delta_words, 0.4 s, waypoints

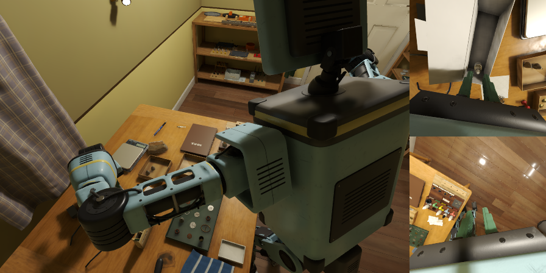R 398 509 890, 0 100 0, 89 0 45, 23. L -363 739 418, -1 100 -1, 71 1 71, 23. Base. Camera 843, 0 72 69, 100 0 0

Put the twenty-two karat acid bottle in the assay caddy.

R right 0 L right 3 down 40 near 4 tipaway 0 B500500500
